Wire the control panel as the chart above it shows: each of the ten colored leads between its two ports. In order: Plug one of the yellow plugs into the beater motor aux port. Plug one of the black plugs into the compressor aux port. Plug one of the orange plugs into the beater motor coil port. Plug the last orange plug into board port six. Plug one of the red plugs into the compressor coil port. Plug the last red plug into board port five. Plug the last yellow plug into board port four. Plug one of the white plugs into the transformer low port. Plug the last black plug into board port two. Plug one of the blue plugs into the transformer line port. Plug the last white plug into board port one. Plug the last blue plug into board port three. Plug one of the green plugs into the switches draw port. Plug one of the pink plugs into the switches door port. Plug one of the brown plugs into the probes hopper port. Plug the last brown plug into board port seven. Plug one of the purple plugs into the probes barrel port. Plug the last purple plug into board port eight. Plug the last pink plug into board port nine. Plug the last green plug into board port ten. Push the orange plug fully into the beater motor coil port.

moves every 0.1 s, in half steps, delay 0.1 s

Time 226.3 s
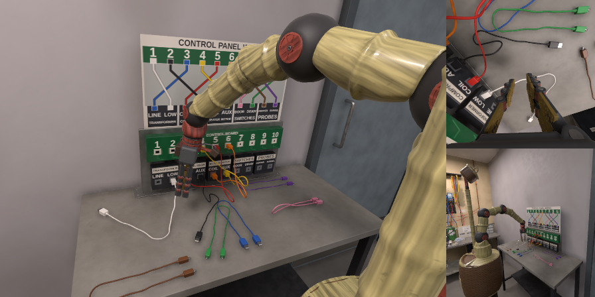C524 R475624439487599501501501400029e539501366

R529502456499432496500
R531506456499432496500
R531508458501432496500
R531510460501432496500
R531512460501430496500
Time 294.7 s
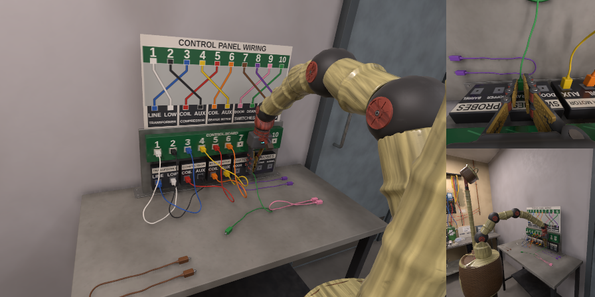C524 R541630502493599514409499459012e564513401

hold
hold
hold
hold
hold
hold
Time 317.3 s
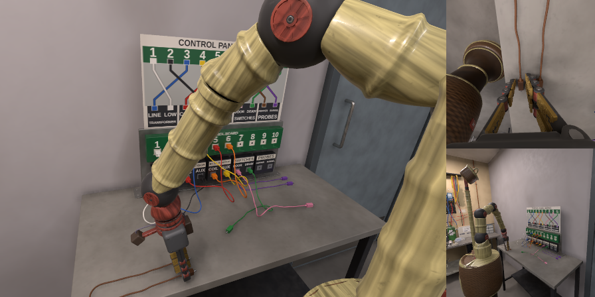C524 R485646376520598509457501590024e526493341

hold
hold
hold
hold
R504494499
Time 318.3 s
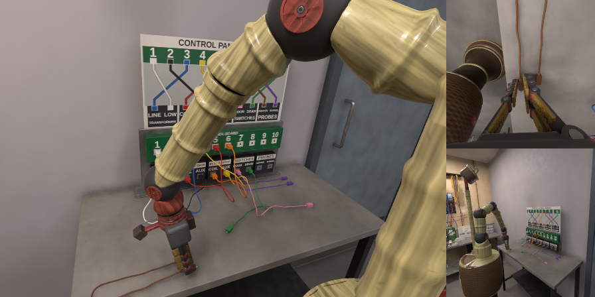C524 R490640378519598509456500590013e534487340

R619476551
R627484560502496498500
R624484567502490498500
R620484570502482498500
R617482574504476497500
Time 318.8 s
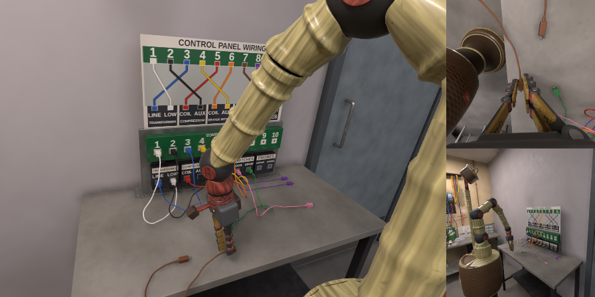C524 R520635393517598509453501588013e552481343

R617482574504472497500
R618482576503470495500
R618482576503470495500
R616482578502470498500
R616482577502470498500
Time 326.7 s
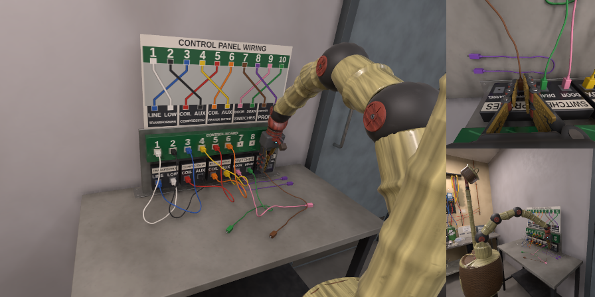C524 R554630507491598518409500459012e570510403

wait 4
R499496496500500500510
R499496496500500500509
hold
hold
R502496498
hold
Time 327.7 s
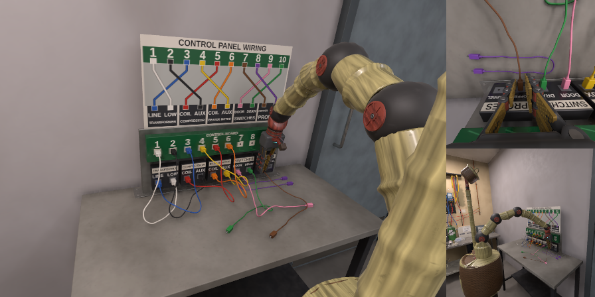C524 R554630507491598518409500459022e570509403

R502494498
R504488489
R508480476502498502500
R511470457500486500503
R511466439498470498500
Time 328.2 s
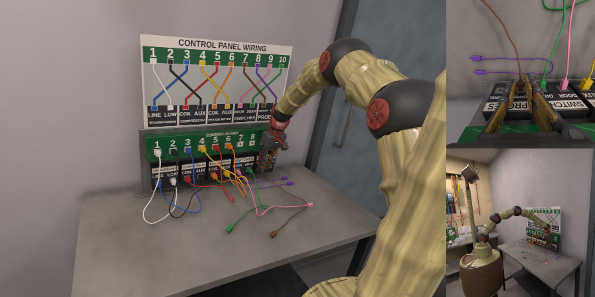C524 R555628504491598519410500457022e571507402

R509470425498454498500
R507482417497444496500
R505492416495440497500
R501498414495438497500
R498502413495438497500
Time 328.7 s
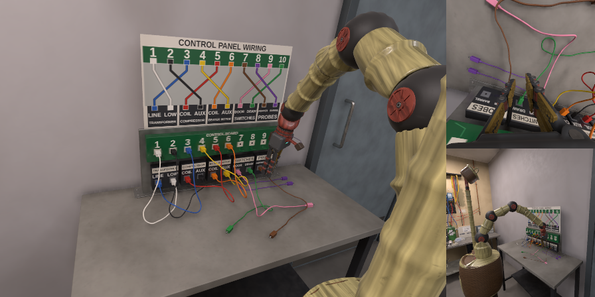C524 R557624483485598511441500419025e574494390

R498504413497438494500
R498506413497438494500
R498508413497438494500
R499508415497440494500
R499508415499440496500
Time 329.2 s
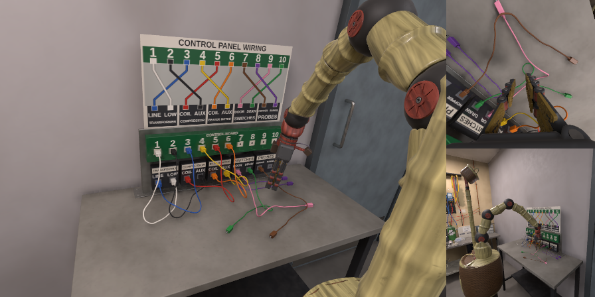C524 R557626463486599503487501401025e574489382

R499508415499438496500
R499510415499438496500
R497512415499440494500
R497512417501440494500
R499514417501440496500
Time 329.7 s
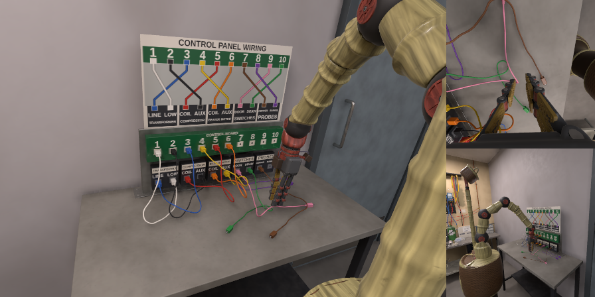C524 R556629441491600497540501409025e573483373

R499516419502442498500
R500522431500456498500
R499524447500470498500
R500524467500484498500
R501520484
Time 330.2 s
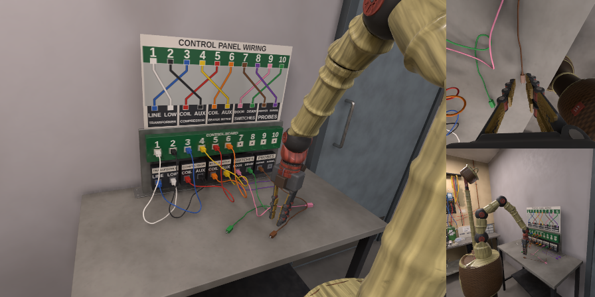C524 R556636424495600495574501432025e571481366

R503510493
R502504498
R502498498
hold
hold
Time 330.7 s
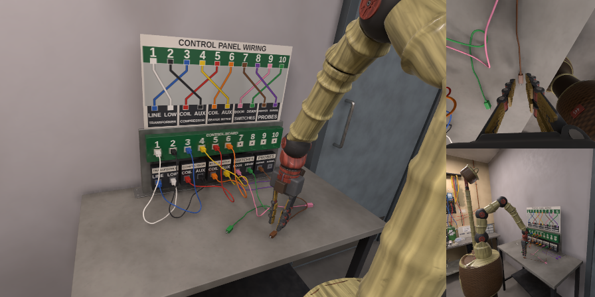C524 R556638423495600495574500432025e570482367

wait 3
R502498500
R504498499
hold
R502496500
hold
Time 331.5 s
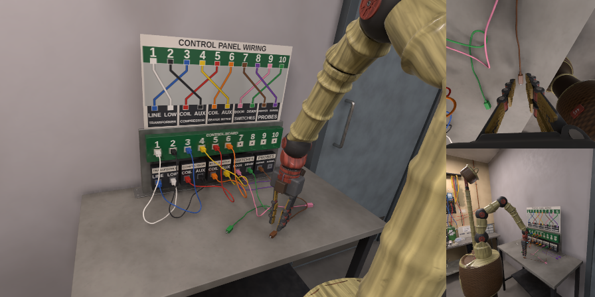C524 R556637423495600495574500432025e570482367

hold
R502500498
R502506500
R504516499
R504526501
R504530499
R502528500500502500500
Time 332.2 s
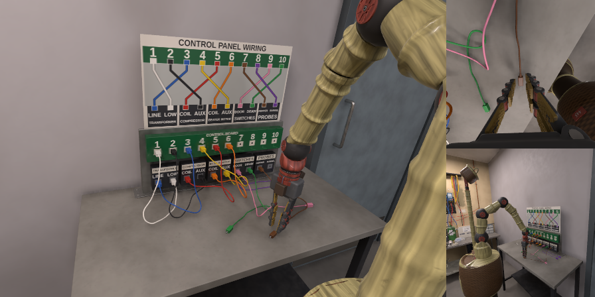C524 R556641424495600495574500432025e570485370

R502522498
R502514498500500500475
R502506498
hold
hold
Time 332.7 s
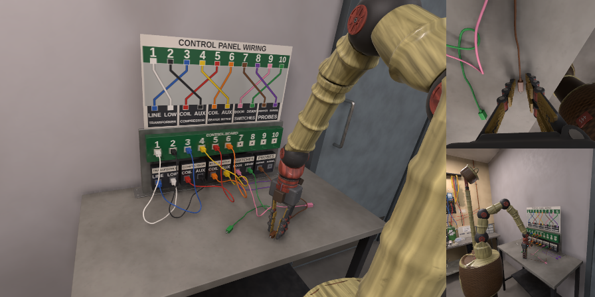C524 R557647424495600495573500432025e570488374

hold
hold
hold
hold
hold
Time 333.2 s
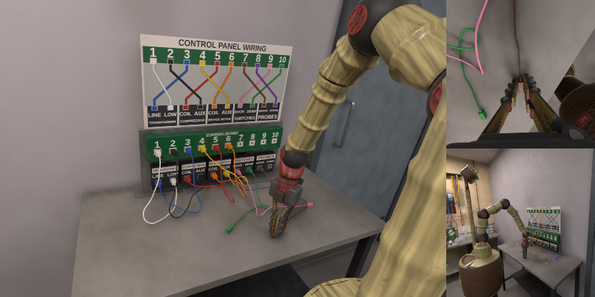C524 R557647424495600495573500432013e570488373

R498488498
R496476501
R492456510500510500500
R487440519500524500500
R483428530500540500500
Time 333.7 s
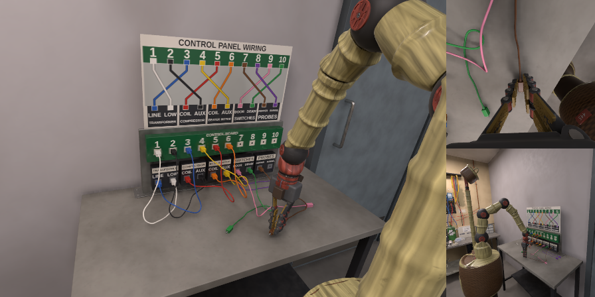C524 R555641425495600495570500429012e570484370

R482424538500552500500
R483426542498558502500
R482426546498560502500
R483428550500562500500
R481430552500562500500
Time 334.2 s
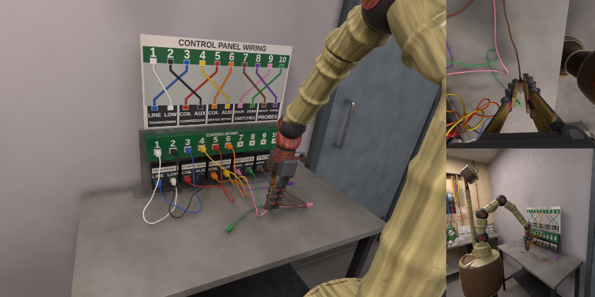C524 R550622436493600498529500404012e569478365

R481434552500560500500
R480436557500560502500
R479444563500562502500
R476450567500562500500
R474458572500560500500
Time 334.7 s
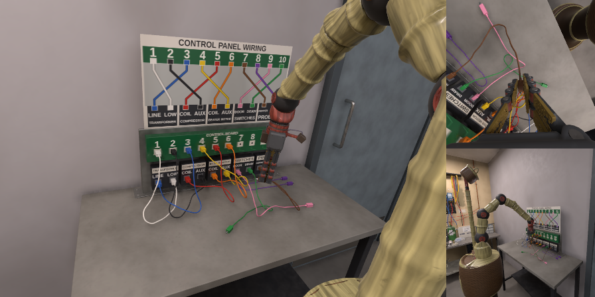C524 R545608449493600501479500402012e568476366

R473464576502560500500
R473472576502562502500
R473476576502562502500
R474482578500560502500
R474488580500560502500
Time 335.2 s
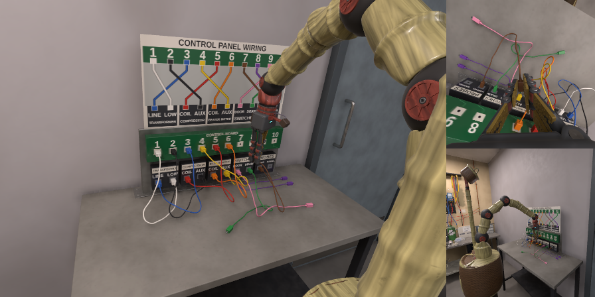C524 R537600471495600505427500431012e563483379

R475494574502550500500
R479496563502534500500
R484496546502518502500
R490496532502510502500
R495496519
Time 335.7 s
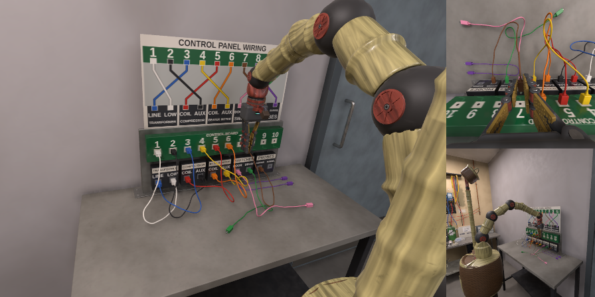C524 R531599488497600505409499458012e559492389

R498496513
R499496506
R500498502
hold
hold
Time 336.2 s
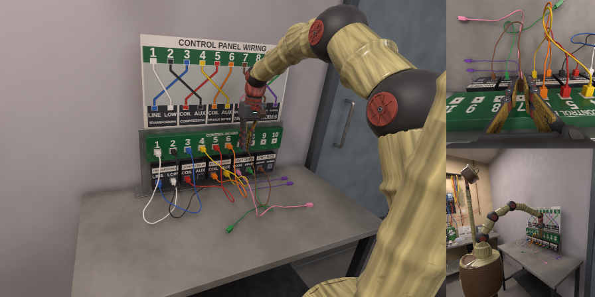C524 R529599491497600506409500460012e559493391

hold
hold
hold
R504496497
hold
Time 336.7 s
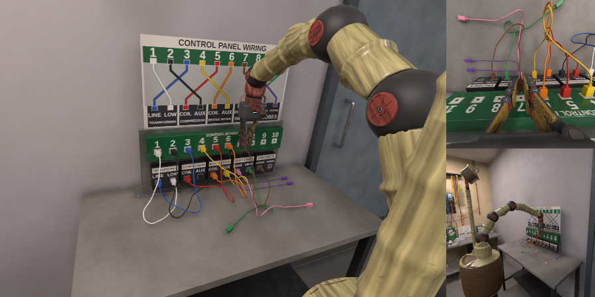C524 R529599491497600506409500459012e559493391

hold
hold
R502496500
R503492504498498498500
R501492506
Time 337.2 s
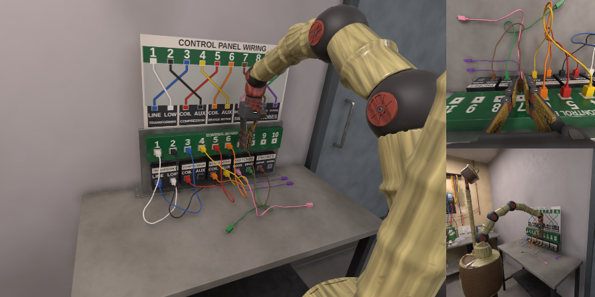C524 R530599491497600506409500459012e558494391

R499494508
R497496509
R497496509
R497496509
R497496509
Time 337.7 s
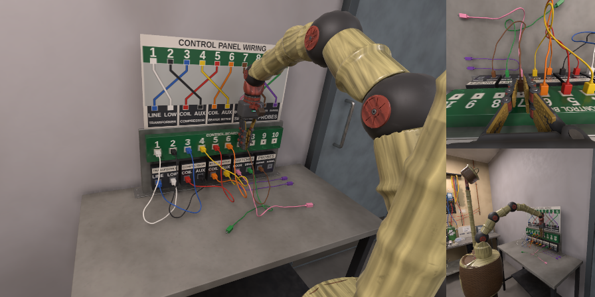C524 R529598494498600505409500459012e558496393

R497496509
R499494508
R498494511
R497492515504500501500
R495490517
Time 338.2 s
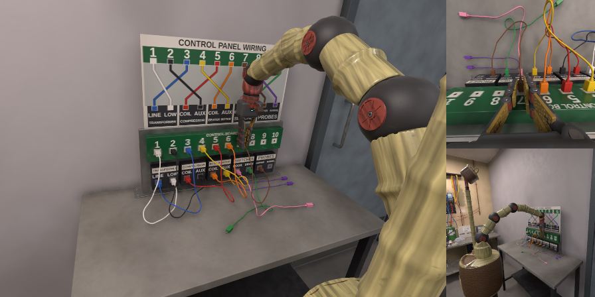C524 R528598495498600504409500458012e557498395

R495490519507500503500
R494488521
R493486520
R502498500500500500500
hold
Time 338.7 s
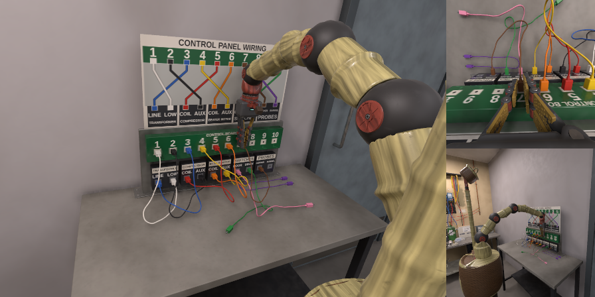C524 R527598496498600503409500458012e556500397

hold
hold
R502498500
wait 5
R502496498
hold
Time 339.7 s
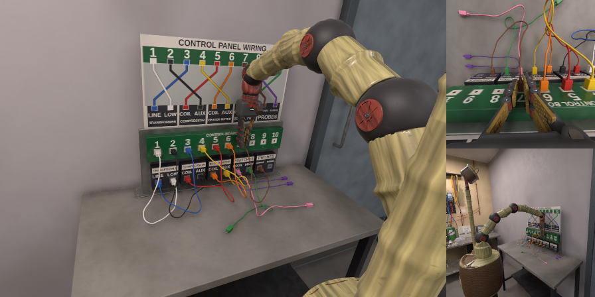C524 R527598496498600503409500458012e557499396

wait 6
R504496497500500500510
R504496497500500500509
hold
hold
hold
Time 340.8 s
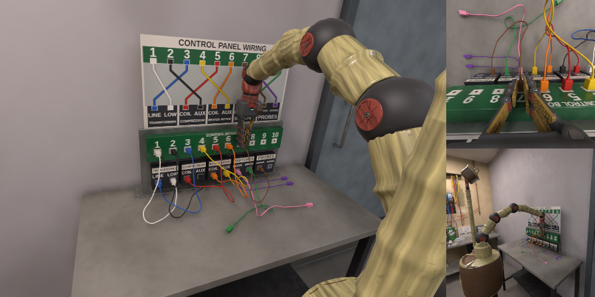C524 R527598496498600503409500458012e557499396

hold
R502496498
hold
R501496496
R506488491
R513480483500502502500
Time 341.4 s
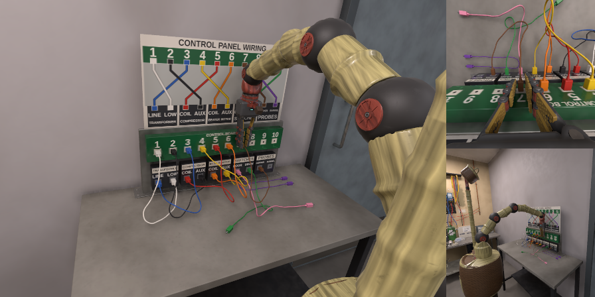C524 R527598496498600503409500458022e557498395

R534472475502514502503
R555472470504526501500
R579486475504540501500
R591506485504552501500
R595524499504558501500
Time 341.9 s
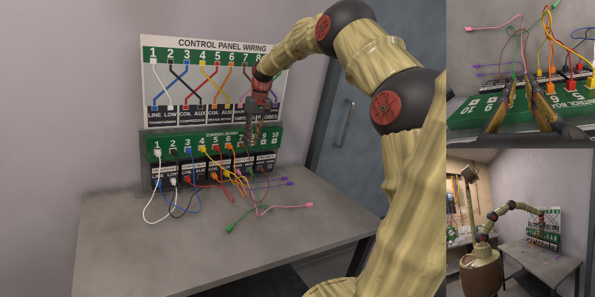C524 R538594491498600506403500474023e562490389

R592530504506558501500
R591532506506558499500
R591532506506558499500
R589534506506558497500
R587538509506558497500
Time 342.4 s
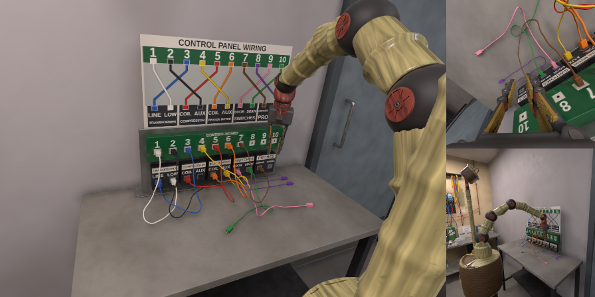C524 R564603492503599511405499531025e573490389

R582544514508558497500
R578548516507558495500
R569556520505556495500
R560564526505556495500
R543572535505558493500
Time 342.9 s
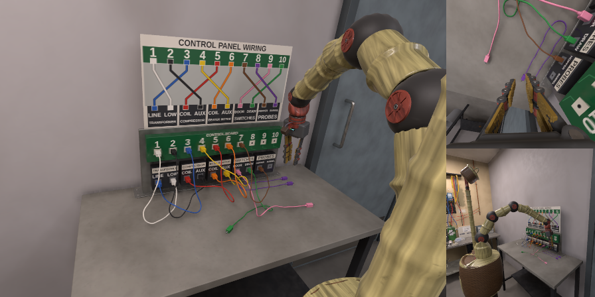C524 R582614496511599512430499571025e578497394

R525576538503556493500
R504566536503542495500
R493554530503528495500
R489534520504514497500
R490522512502506500500
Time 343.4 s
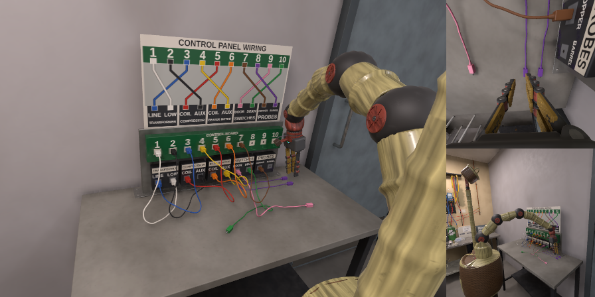C524 R588633506520598507465500594025e578515407

R493508507
R496502503
R498500498
hold
hold
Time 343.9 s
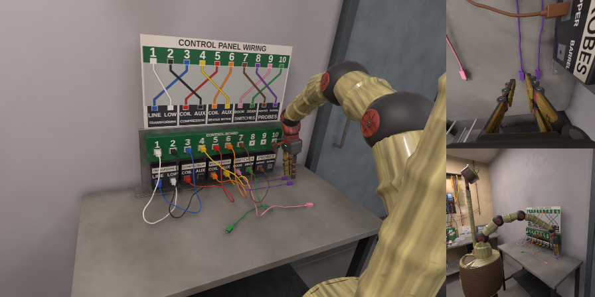C524 R587636508520598507467500595025e577519409

hold
hold
hold
R495496497
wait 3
R500498498
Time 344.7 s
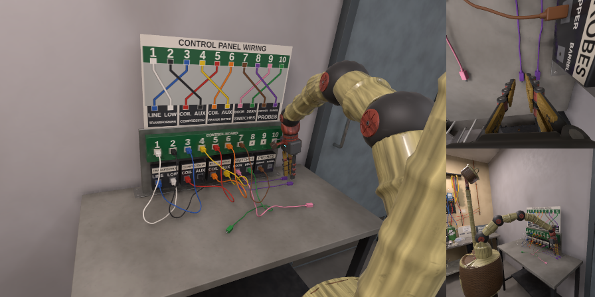C524 R587636508520598507467500594025e577519409

R498502498
R496510499500498500500
R494518499
R496524499500498500500
R496528499
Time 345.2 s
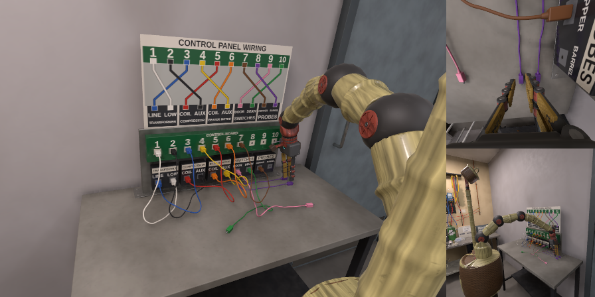C524 R586640508520598507466500594025e576521410

R498524498
R498518498
R500510498
R499506496500500500475
hold
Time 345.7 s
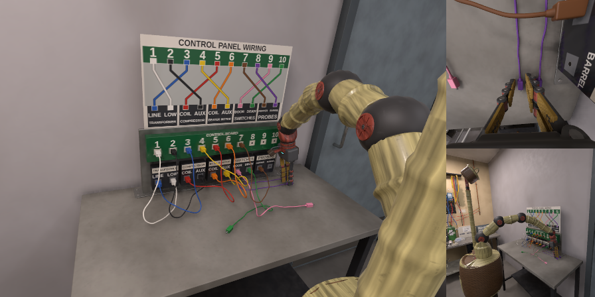C524 R585646509520598507466500594025e576525412

hold
hold
hold
hold
hold
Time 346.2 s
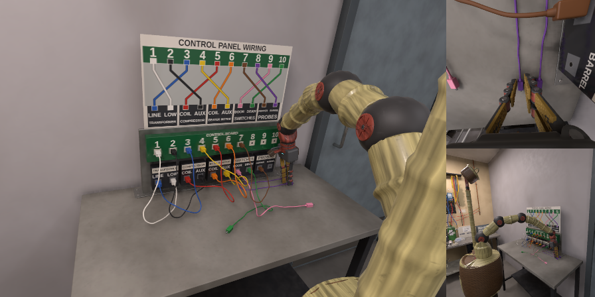C524 R585646509520598507466500594014e576525412

hold
hold
hold
R499494496
R499484492
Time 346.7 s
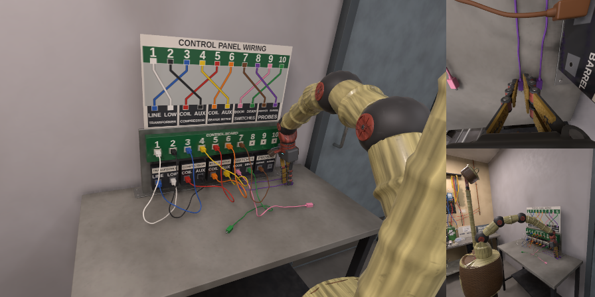C524 R585646509520598507466500594013e576525412

R496466487500498500500
R490434477500494500500
R484404470500488500500
R481380461500482500500
R480368457498476500500
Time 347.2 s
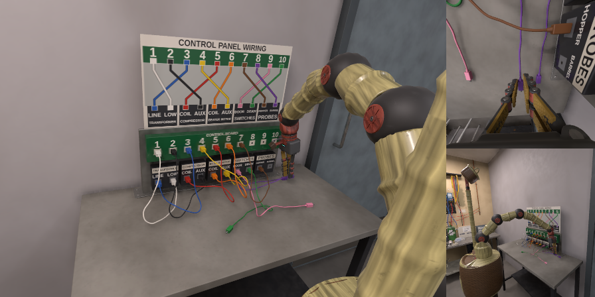C524 R583629503519598510458499591013e575509403

R480362455498476498500
R478362455498476498500
R478362455498476500500
R478362457498474500500
R480360455496474501500
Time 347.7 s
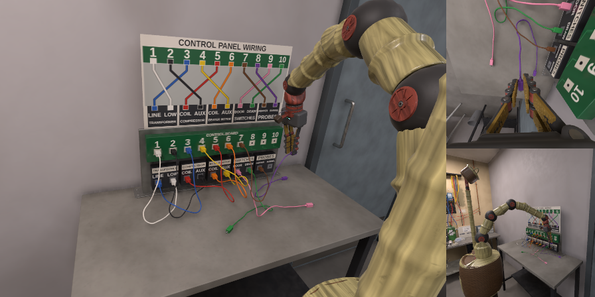C524 R578597493517598514441499581013e574490388

R480360455498476498500
R480362455498476498500
R482362457498474498500
R492360455498474500500
R504360457498476500500
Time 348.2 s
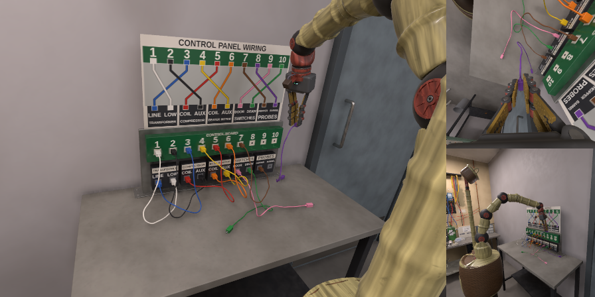C524 R573559481514597518423500563013e574471366

R527364457498476500500
R548370461498474500500
R575382466498474500500
R596396470498476498500
R616424479498476498500
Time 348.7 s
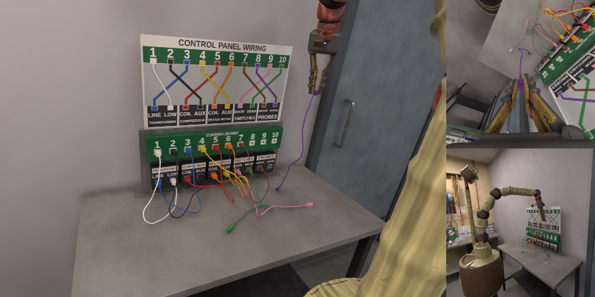C524 R584531472510598520411500546013e579464354

R621456486498474498500
R602520504498474498500
R568582518500476498500
R527626528500476498500
R498634531502474498500
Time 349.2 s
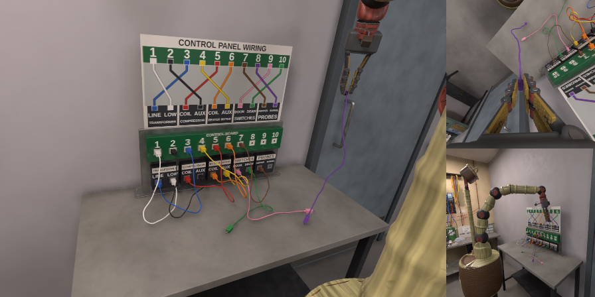C524 R608534473505598520403500525013e587464355

R485634529502474498500
R483634528502474500500
R483636528502476500500
R483636530502476500500
R477636533502474500500
